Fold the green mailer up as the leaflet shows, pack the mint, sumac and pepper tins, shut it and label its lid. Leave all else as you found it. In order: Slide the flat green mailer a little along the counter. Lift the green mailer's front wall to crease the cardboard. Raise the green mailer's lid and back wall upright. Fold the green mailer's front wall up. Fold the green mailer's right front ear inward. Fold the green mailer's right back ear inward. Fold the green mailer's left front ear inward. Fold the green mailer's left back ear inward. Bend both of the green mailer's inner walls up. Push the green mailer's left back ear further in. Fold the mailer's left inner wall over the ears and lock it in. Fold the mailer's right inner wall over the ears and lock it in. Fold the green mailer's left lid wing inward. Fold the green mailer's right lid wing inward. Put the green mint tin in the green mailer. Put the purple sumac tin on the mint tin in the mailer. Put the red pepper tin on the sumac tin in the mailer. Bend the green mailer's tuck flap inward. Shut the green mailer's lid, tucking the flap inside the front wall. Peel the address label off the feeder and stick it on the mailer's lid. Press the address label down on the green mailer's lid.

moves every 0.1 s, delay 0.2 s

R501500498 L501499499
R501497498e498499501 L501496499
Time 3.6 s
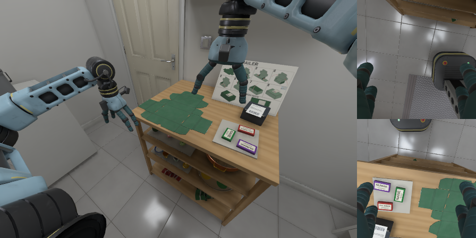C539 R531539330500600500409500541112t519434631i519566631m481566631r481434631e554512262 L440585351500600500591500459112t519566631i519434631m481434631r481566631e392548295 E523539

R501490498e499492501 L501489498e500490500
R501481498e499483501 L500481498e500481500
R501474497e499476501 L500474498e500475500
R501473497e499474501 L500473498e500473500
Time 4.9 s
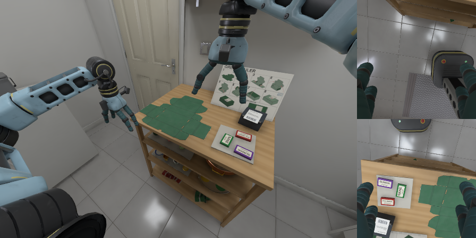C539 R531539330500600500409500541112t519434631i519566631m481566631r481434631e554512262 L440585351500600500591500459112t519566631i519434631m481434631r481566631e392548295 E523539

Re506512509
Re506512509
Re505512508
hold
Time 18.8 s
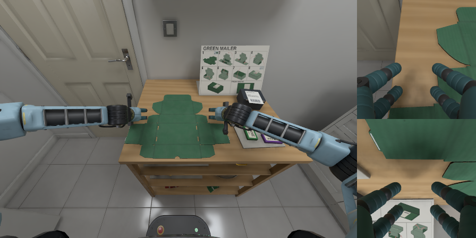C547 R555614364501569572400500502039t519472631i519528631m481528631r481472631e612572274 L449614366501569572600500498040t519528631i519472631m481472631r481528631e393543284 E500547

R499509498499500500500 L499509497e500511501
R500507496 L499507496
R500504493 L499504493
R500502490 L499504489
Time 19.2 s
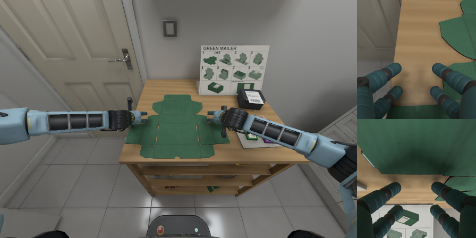C547 R554619363501569572400500502039t519472631i519528631m481528631r481472631e611572274 L448618365501569572600500498040t519528631i519472631m481472631r481528631e392547284 E500547

R496502485500500500500t500500501 L496504484
R492502481 L492504480
R489502478i500501500 L489504477
R488502476 L487504476
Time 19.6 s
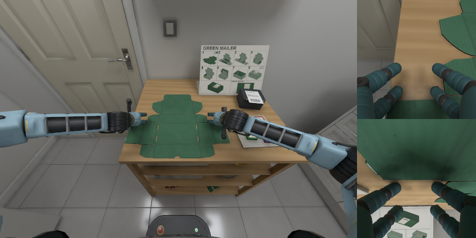C547 R554619361501569572400499502039t518472631i519528631m481528631r481472631e612573273 L448618363501569573600500498040t519528631i519472631m481472631r481528631e391547283 E500547

R487502476 L486504476
R487502477 L487504477m500498500e484509479
R490502483 L490504483r500498500
Ri500503501 Lm500499500
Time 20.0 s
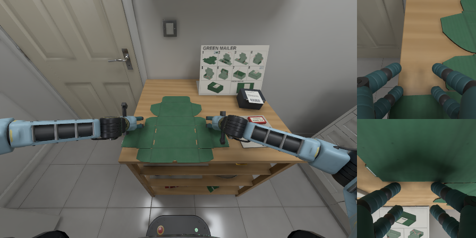C547 R550619354501569572400500502039t518471632i519527631m481528631r481472631e612573272 L444618356502569573600500498040t519528631i519472631m481473631r481529631e386548277 E500547

Rt501501499 L497504495
L499504497499500501500r500497500
Ri500504501
Lr500497500
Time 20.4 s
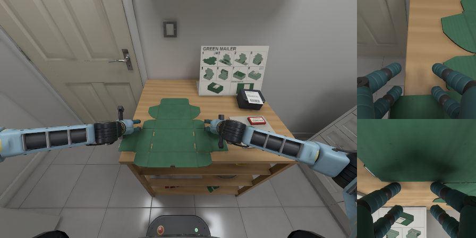C547 R548619351501569572400500502038t518472631i519526631m481528631r481472631e612574272 L442619353502569573600499498040t519528631i519472631m481471631r481530631e383551273 E500547

R499496499i500505501 L498498498t500512500i500488500m500488500r500511500
R499486500 L498488500t500524500i500476500m500476500r500526500
R495479497496492497500i500505501 L506481503496500501500t500528500i500470500m500470500r500539498
R490479488489478492500i500501500 L521480506489500501500t500521500r500532497
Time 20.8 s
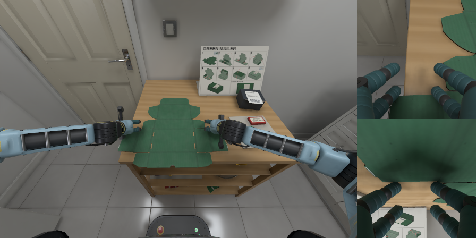C547 R548619350501570572400499502039t519472631i519528631m481528631r481472631e612574271 L442619352502569572600499499052t519535631i519467631m481466631r481532631e383551273 E500547

R485483480483466486500i500498500 L535484508483500500500m500488499r500513498
R481487476480458482500t500500501e500478510 L543489508478500500500r500499500
R478488474481454479500e494478516 L546490509477500500500
R476488473484453476500e488481521 L547490508476500500500
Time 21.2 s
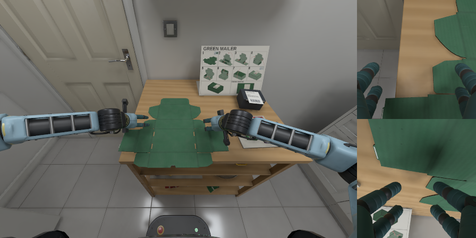C547 R545613347492578562403508478041t519472631i519530632m481528631r481472631e614570272 L449614354501578563600500499103t519560632i519441632m481441631r481564630e387547277 E500547

R476488472487453474500 L547490508476501500500
R475489471491453472500 L547491507476500499500
R475489471495453471500 L547491507477500499500
R475490470499453470500 L547491508477500499500
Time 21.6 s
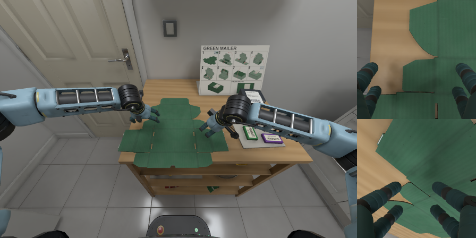C547 R537609338488590541431522431040t519472632i519529632m481528631r481472631e611563277 L463611356500592540600501499104t519561632i519440631m481440631r481561631e401542290 E500547

R474491468502458474500 L547492508477500499500
R471495464503468480500 L547492508477501499500
R468498460503479487500 L539493505481501499500
R464501456 L525495502488500499500
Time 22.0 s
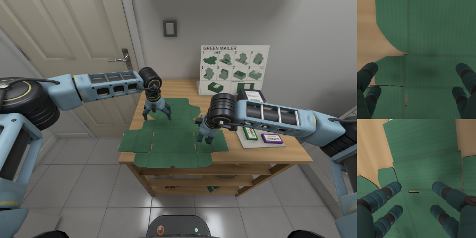C547 R528606328498593536483535408040t519472632i519529632m481528631r481472631e603560285 L479609358499599514600501499104t519561632i519440631m481440631r481561631e419542300 E500547

R462503454 L511498500
R460504452e459505520
R459504452e455503520
R460504452e452496519
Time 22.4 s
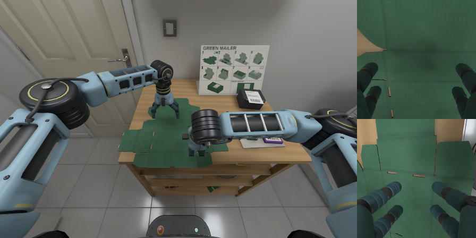C547 R516607314501593538498538408040t519472632i519529632m481528631r481472631e593560292 L487607359500600500600500499104t519561632i519440631m481440631r481561631e434545303 E500547

R468504461e457492514
R480502475e472492508
Re487495503
hold
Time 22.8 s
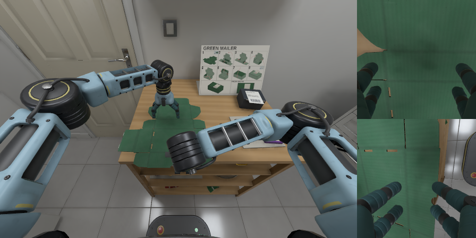C547 R504608301501592538498538408040t519472632i519529632m481528631r481472631e578559299 L487607359500600500600500499104t519561632i519440631m481440631r481561631e435545303 E500547

R500500498
hold
hold
hold
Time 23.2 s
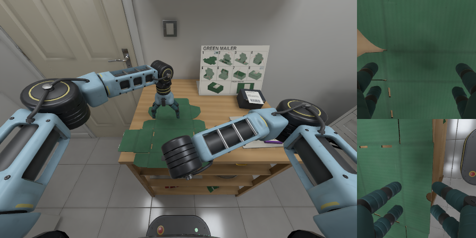C547 R503608299501593538498538407040t519472632i519529632m481528631r481472631e575558300 L487607359500600500600500499104t519561632i519440631m481440631r481561631e435545303 E500547

L500499498
R499500499
L499499498
L499499498
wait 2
R501508499502500500500 L502510499
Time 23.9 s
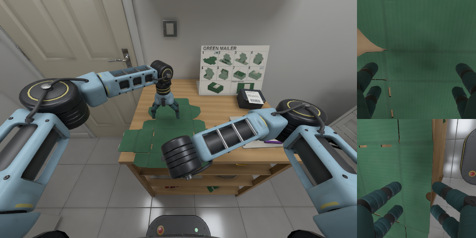C547 R503609299501593538498538407040t519472632i519529632m481528631r481472631e575558300 L487607359500600500600500499104t519561632i519440631m481440631r481561631e434545303 E500547

R503518499505500500500 L504521500500501500500
R504525499507500500500 L505530501
R504527499508500501500 L504531501
R503528499506500501500 L503527500
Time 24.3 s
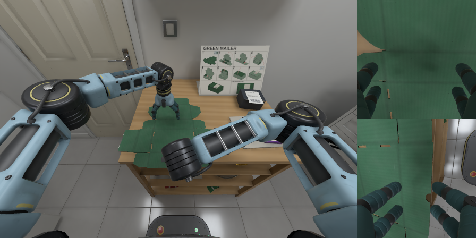C547 R503611299501592539498539408040t519472632i519529632m481528631r481472631e575559300 L487610359500600500600500499104t519561632i519440631m481440631r481561631e435546304 E500547

R502526499504500500500 L502522499
R501519499 L501519499
L500516499
hold
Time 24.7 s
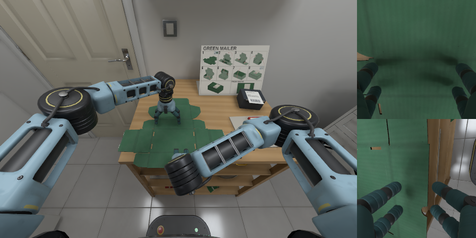C547 R504620299501589546498546411040t519472632i519529632m481528631r481472631e574563300 L488619360500600500600500498104t519561632i519440631m481440631r481561631e437551304 E500547

L499508498
L499508499t500499500
hold
Lm500500501
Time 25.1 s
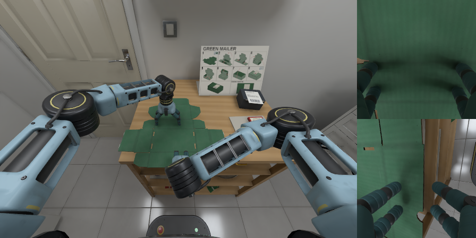C547 R504623300501588547498547412040t519472632i519529632m481528631r481472631e574564300 L489622361500600501600500498105t519561631i519440631m481440631r481561631e437552305 E500547

Lt500499500r500499501
hold
hold
R499500502
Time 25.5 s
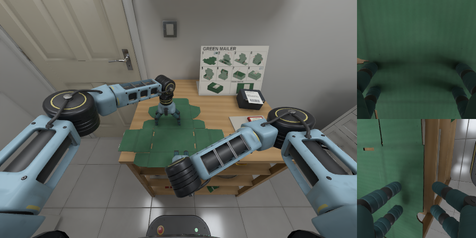C547 R504623300501589547498547412040t519472632i519529632m481528631r481472631e574564300 L488622361500600501600500498105t519561631i519440631m481440631r481561631e438552305 E500547

Lt500499500
Lm500501500
Li500501500
Lt500499500
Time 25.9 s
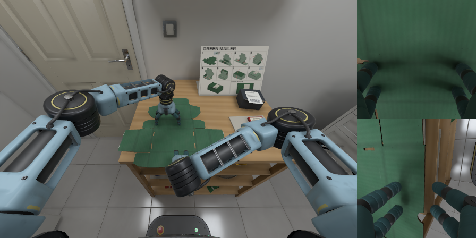C547 R504623300501589546498547411040t519472632i519529632m481528631r481472631e574564300 L488622361500600500600500498105t519560631i519440631m481440631r481560631e438552305 E500547

hold
Lr500498500
R500500503 L499507499
R500499508 L499505499t500498501m500501501r500498501
R500498511
R499495511
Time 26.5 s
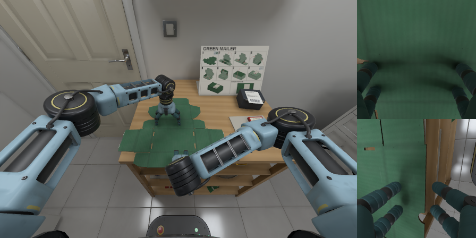C547 R504623301501589546498546411040t519472632i519529632m481528631r481472631e574564300 L488622361500600500600500498105t519560630i519440631m481440631r481561631e438552305 E500547

R499491510 Li500501501
R499488509 L499505499r500498501
R500487508i500499499
R500486507
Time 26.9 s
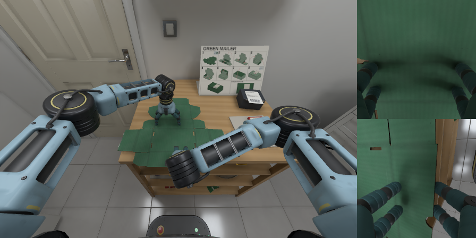C547 R504621304501589546498546411040t519472632i519529632m481529631r481472631e576563300 L488622360500600500600500498104t519560631i519440631m481440631r481560631e438552305 E500547

R500482509
R500475511m500498500 Lr500497500
R499469514i500498500e506481501
R499467516 Le500500501
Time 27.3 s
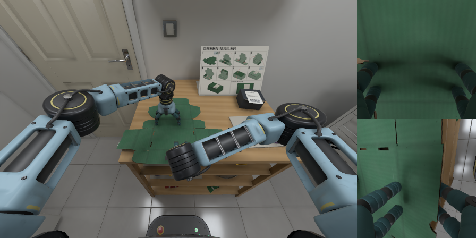C547 R504616307501589546498546411041t519472632i519529631m481529631r481472631e577561300 L488622360500600500600500498104t519560631i519440631m481440631r481560631e438552305 E500547

R499466519501500500500i500497500 Lm500502500
R499466522m500496499
R500466522i500496499m500496499 Lr500498501
R500466521m500496499 Lt499499501
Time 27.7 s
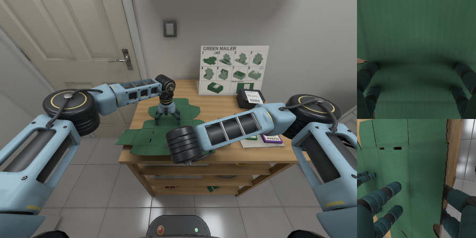C547 R504605312501588547498547412041t519472632i519529631m481530631r481472631e578554300 L488622360500600500600500498104t519560631i519440631m481439631r481560631e438552305 E500547

R500467522 Li500502500m500502501
R500468524i500498500
R500470526m500498500
R500472527 L499505498500501500500t500499500r500497501
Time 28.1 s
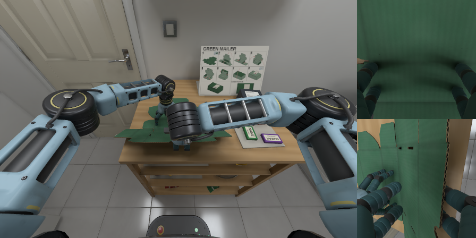C547 R504595319501588547498547412039t519472632i519527631m481528631r481472631e580549300 L488622360500600500600500498104t518560631i519440631m481440631r481560631e438552305 E500547

R500474529 Lm500502501
R500476531
R500479532i500499500
R499480534
